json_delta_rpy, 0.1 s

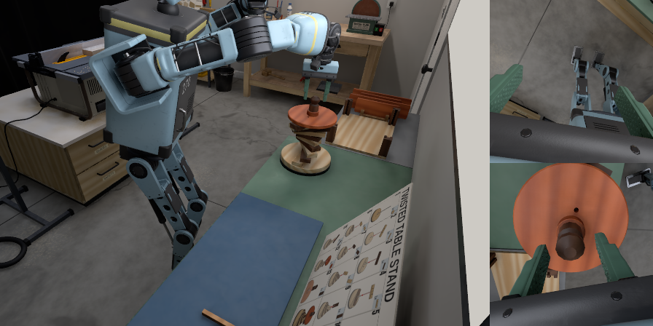R 547 -22 273, 0 0 -100, -100 8 0, 55. L 305 238 351, 1 0 -100, 0 -100 0, 110. Base. Camera 422 -1058 687, -9 82 -57, 99 13 3

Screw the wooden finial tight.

{"right": {"position": {"x": -7.2, "y": -0.1, "z": 16.5}}}
